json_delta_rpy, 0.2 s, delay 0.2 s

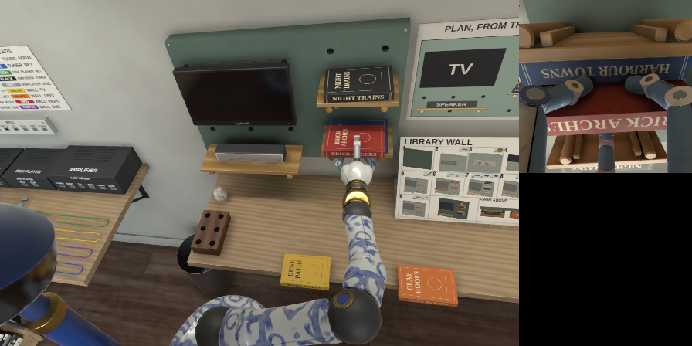R 635 -288 357, 100 4 -2, -2 85 52, 48, tips 0 -24 146, 25 18 146, -34 22 142. Base. Camera -195 -310 1186, 63 27 -73, 20 -96 -18

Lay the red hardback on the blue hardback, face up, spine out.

{"arm": {"position": {"x": 0.1, "y": 0.0, "z": -6.7}, "grip": 0.38, "thumb": {"thumb_x": 0.0, "thumb_y": 4.9, "thumb_z": -1.3}, "index": {"index_x": 3.3, "index_y": 4.2, "index_z": -0.7}}}
